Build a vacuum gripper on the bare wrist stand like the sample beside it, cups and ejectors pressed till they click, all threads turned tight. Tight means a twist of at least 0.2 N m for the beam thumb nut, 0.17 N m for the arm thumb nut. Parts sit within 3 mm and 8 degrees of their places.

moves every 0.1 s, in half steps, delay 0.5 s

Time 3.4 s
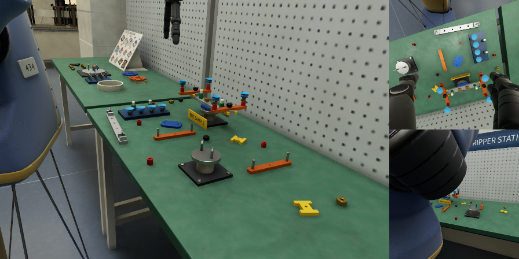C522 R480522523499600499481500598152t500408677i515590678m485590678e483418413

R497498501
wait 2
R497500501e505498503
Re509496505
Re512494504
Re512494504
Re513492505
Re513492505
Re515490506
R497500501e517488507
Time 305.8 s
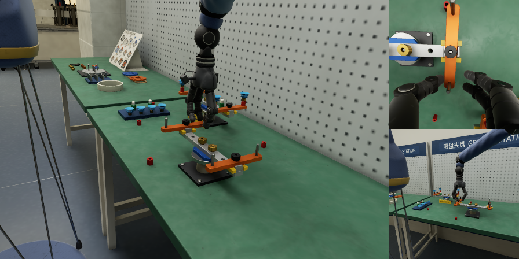C522 R509583479500600500451500587041t500467677i515531678m485531678e519456380

R494498506
R493500507t500503499
hold
R496498504
R496498504t500505499
Rt500506499
hold
R494498506t500507499
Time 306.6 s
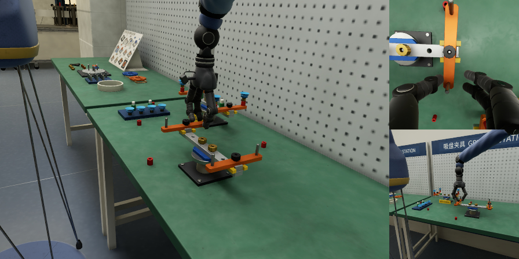C522 R509584479500600500451500587043t500466677i515531678m485531678e519456381

R491498508
Rt500508499
Rt500509499
Rt500511498
hold
Rt500512498
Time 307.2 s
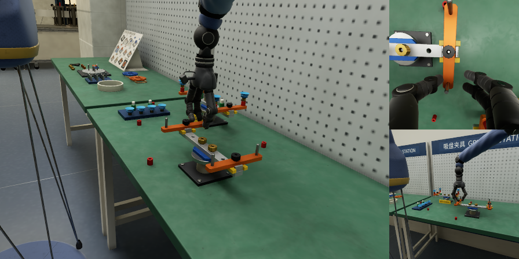C522 R509584479500600500451500587043t500465677i515531678m485531678e519456382

R493498507
R493498510t500513497
hold
Rt500515497
hold
Rt500516496
hold
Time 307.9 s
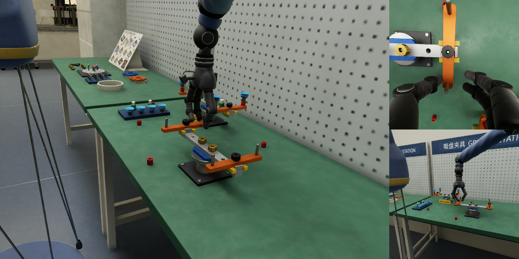C522 R508584480500600500451501587044t500465677i515531678m485531678e520456382

R491500508t500517496
Rt500518495
R493498510
Rt500519495
hold
Rt500520494
hold
R491498511
R490498512t500521494
hold
R491498511t500522494
R493498504
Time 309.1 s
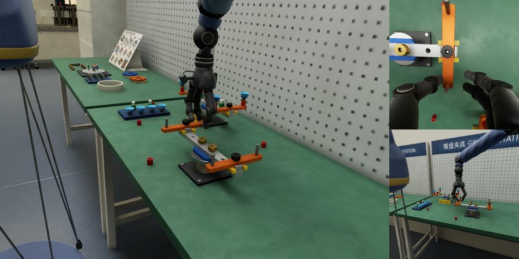C522 R508584480500600499451501587043t500465677i515531678m485531678e520456383

R496498498t500522493
R496490496t500522493
R493480493
R486474491e493486481
R478476488t500512496
R468484481t500497501
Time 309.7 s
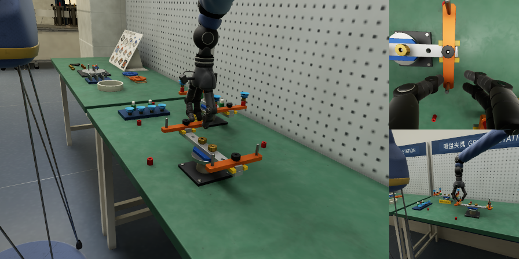C522 R509584479500600499451501587041t500468677i515531678m485531678e520456383

R458492471t500485505
R457496469t500484505
R460498475t500488503
R471498484
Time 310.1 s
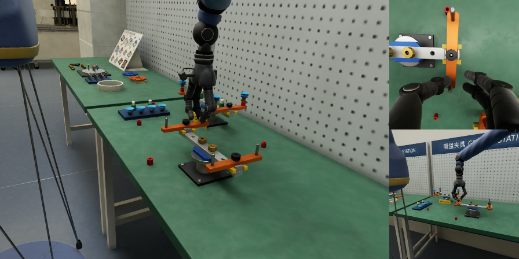C522 R507580477500600500451500587023t500485671i515531678m485531678e519454379

R482498492
R490498498
hold
hold
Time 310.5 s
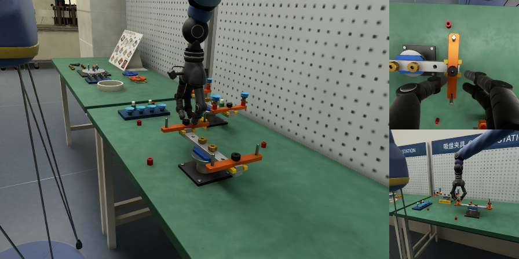C522 R499579471500600500451500587036t500472676i515531678m485531678e517454374

R497496500500496500500t500504500i500496500m500496500
R497496500500492500500i500495500m500495500e499494499
R499498501500480500500t500504500i500495500m500495500
R499498501500462500500t500504500i500495500m500495500
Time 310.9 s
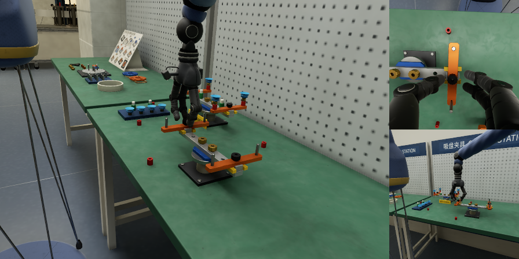C522 R496579470500600500451500587040t500468676i515531678m485531678e516455372

R499496501499438499500t500504499i500497499m500497499
R499496501499416499500t500501500i500499500m500499500e500490500
R497498503500408500500t500508498i500494499m500494499
R497500503500406500500t500520492i500484495m500484495
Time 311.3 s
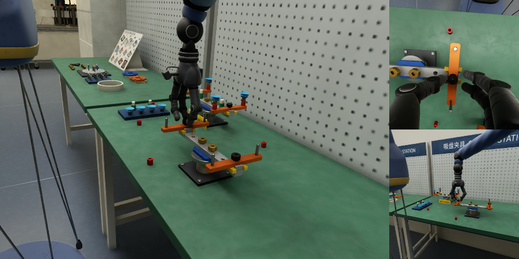C522 R496579469500600500447500585033t500472676i515527678m485527678e516454372

R497500503499416499500t500530486i500476491m500476491
R496500504499432499500t500496502i500505502m500505502e501498504
R493500504500456500500t500493503i500508503m500514505
R493502504t500491504i500509503m500518506
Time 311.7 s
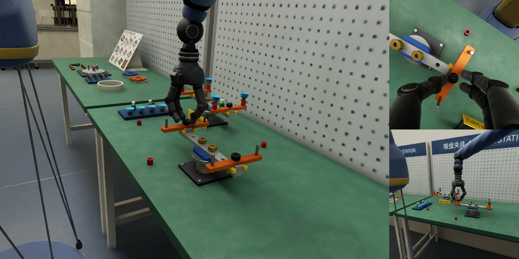C522 R496579470500600500412500547026t500475676i515524678m485524678e517453373

Ri500505501m500508502
R499498501500500500500t500499500i500501500m500501500
Rt500502499i500499499
Ri500498500
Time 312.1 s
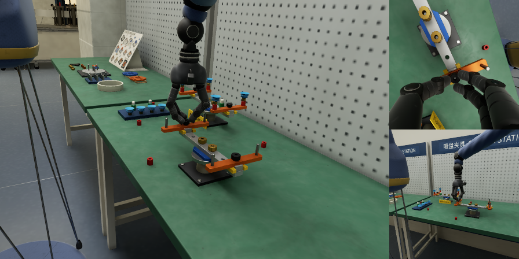C522 R497579470501600500400501492013t500480675i515518677m485513675e517452373

Rm500499500
R499496499i500499500
R500496494
R502496493
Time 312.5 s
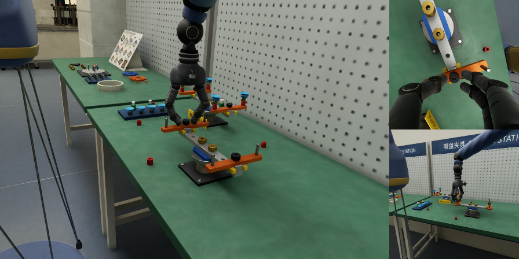C522 R496580470500600500401500488028t500474677i515524678m485524678e517452373

hold
hold
hold
Rt500505500i500495500m500494500
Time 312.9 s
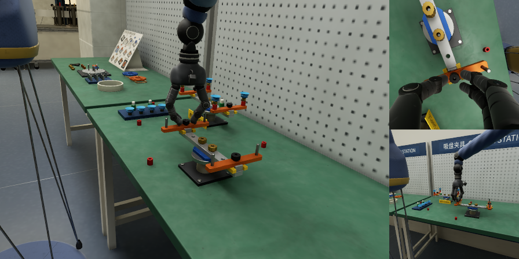C522 R497580470500600500401500488025t500475677i515523678m485523678e517452373

R499496501
Rt500505500i500495500m500494500
Rt500505500i500495500m500494500
Rt500502500i500499500m500499500
Rt500515493i500488495m500487495
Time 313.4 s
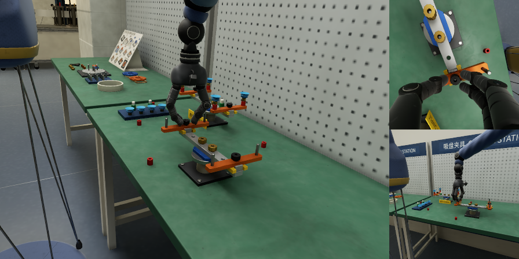C522 R497580469500600500401500488024t500476677i515522678m485523678e516452372

R499498501500504500500t500531483i500475488m500475488
R497498500500520500500t500541473i500466482m500466481
R497496500500536500500t500539475i500468483m500467482e497502494
R496496501500544500500m500466482
R496496501500548500500i500469484
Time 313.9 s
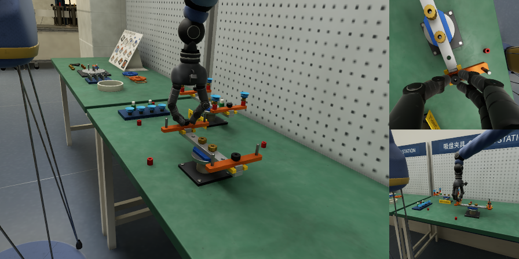C522 R497579469500600500401500488014t500481677i515518679m485517679e516452372

R496496501500558500500e499504499
R496496501500566500500
R496496501500558500500
R496496501500544500500
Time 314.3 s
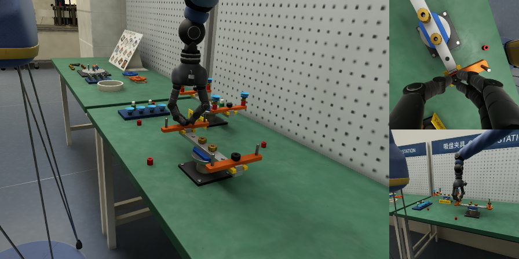C522 R498580469500600500400500502008t500484675i515515677m485516678e516452372

R497496503500524500500
hold
R496496501
R496496501499502499500i500468483m500471484
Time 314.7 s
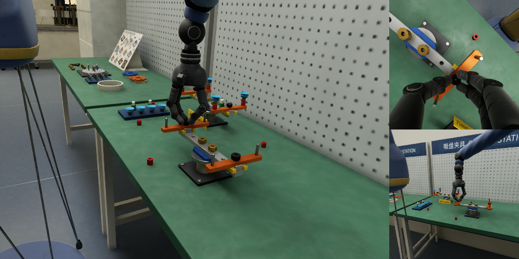C522 R497580468500600500410500543008t500484675i515515677m485515678e516453371

hold
hold
R496496501501522499500
R496496501501544499500
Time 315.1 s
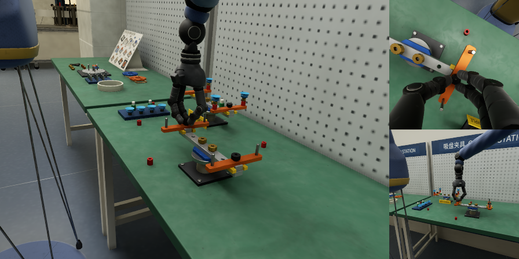C522 R497580468500600500420500560007t500484675i515515677m485513677e516454371

R496496501500552500500
R496496501500548500500
R496496501500530500500
R496496501501512499500e497494494
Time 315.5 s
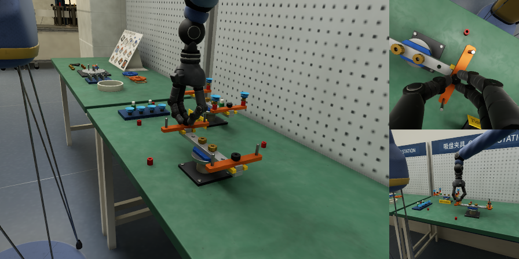C522 R497580468500600499420500560007t500484675i515515677m485513677e516454372

hold
R496496501500502500500
hold
R497496503500506500500
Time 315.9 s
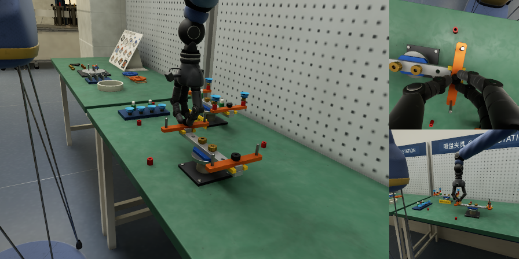C522 R497580468500600499444501583007t500484675i515515677m485512677e516455371

R496496501500524500500
R496496501501542499500
R496496501501550499500
R496496501500550500500
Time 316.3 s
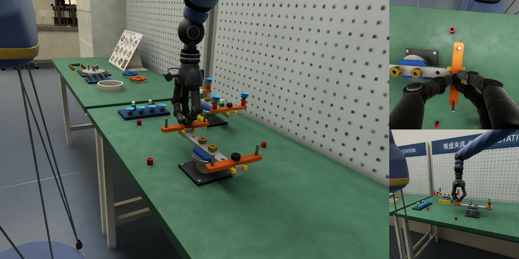C522 R497580468500600500448500585007t500484675i515515677m485513677e516454371

R496496501500532500500e497500494
hold
hold
R497496503500504500500
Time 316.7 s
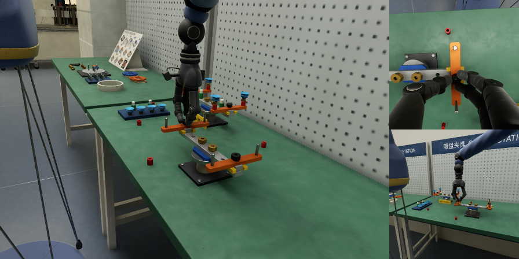C522 R497580468500600500462500592007t500484675i515515677m485513677e516455370

hold
hold
R496496501501524499500
R496496501501546499500
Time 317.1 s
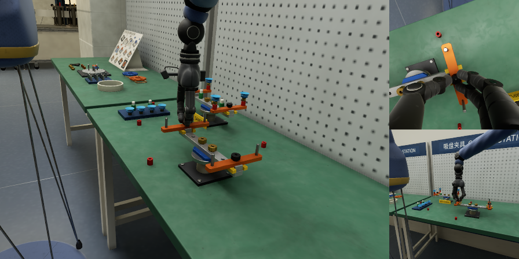C522 R497580468500600499483501599007t500484675i515515677m485513677e516455370

R496496501501554499500e496504493
R498498504501552499500t500537478m500466482
R501500504501532501500t500532481m500462479
R501504501501512501500t500529482m500466482
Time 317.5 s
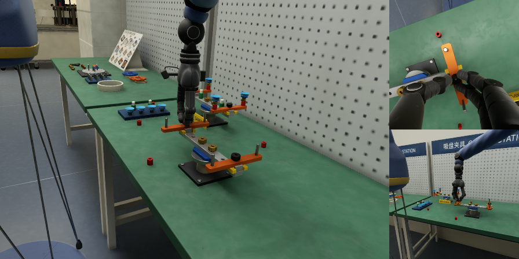C522 R497580468500600499483501599007t500484675i515515677m485513677e516455371

hold
hold
Rt500527484i500479488m500472486
Rt500511495i500492495m500486493
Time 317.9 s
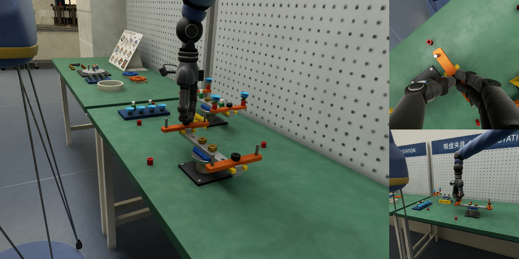C522 R496579468500600499518501598000t500492670i515510676m485516678e516455371

R501506499t500491503i500509501m500503499
R500500500t500484505i500515502m500509501
R497480503500500497500t500481506i500517503m500510501
R491462511500492497500t500481506e503458509
R471464542500476500500t500494502i500504501m500503501e516446551
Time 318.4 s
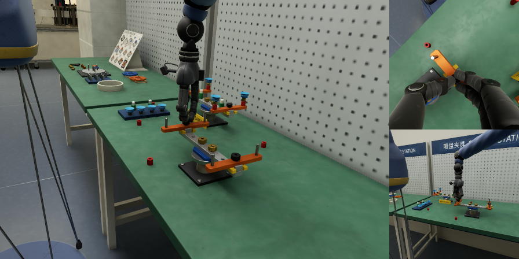C522 R496578468499600500522500598000t500491671i515509676m485514677e516456370

R449480574500458500500t500501500i500499500e528466590
R435496595499444499500m500499500
R432506603500438500500t500503499
R430514603499438501500e522514634
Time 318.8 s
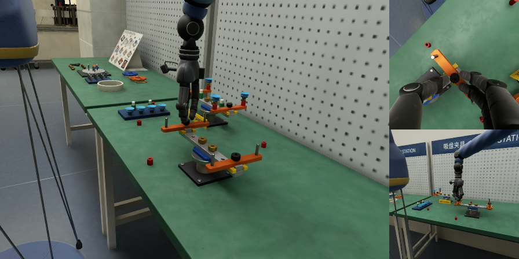C522 R496576469500600500522500598024t500476676i515523678m485523678e516455370

R432512603500438500500e515508635
R431510604500438500500e507512637
R428510604500438500500e500510636
R428512604500436500500e491512636
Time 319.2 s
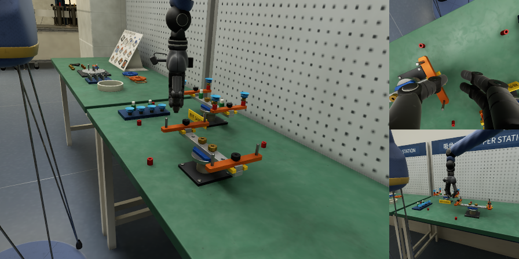C522 R485573485501600500487500599027t500474677i515524678m485524678e521447390

R430512606501436501500e484512628
R428514604501438501500e479512623
R430512603501438499500
R430512603501438499500
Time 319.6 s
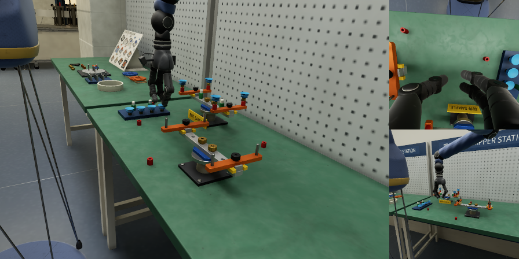C522 R471576508500600499443501582026t500475677i515524678m485524678e525449422

R431510604501438501500
R437510596501444501500e458508601
R443510585501448499500e455498595
R455508568501458499500
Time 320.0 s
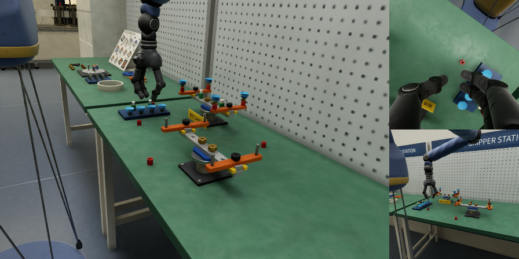C522 R456580531500600499411500547026t500475677i515524678m485524678e521450453

R465506550500470500500
R480508528501484501500
R491514508
R499512499
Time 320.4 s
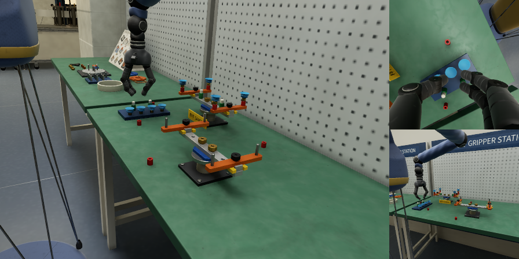C522 R442582552500600499400500503026t500475677i515524678m485524678e512453480

R499508499
R499506501
hold
hold
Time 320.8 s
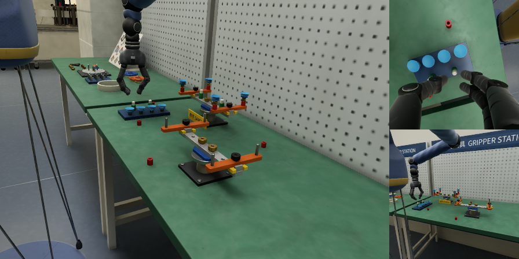C522 R436585561500600499401500484026t500475677i515524678m485524678e505453493

hold
hold
hold
R497500500
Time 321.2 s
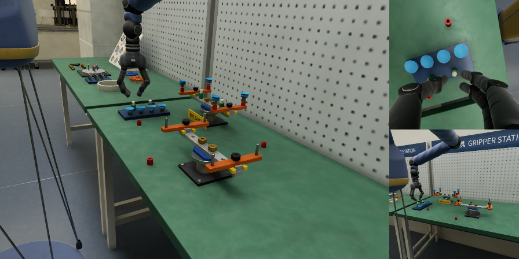C522 R436587561500600500401500484026t500475677i515524678m485524678e505455493

hold
hold
R497498500
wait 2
R500522500
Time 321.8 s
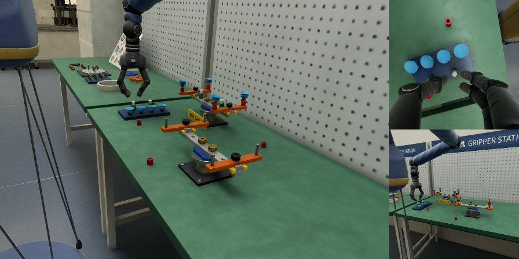C522 R436587561500600500401500484026t500475677i515524678m485524678e505456493

R500544500
R500552500
R499546501
R497536500e496524504
R497522500
R497512500
hold
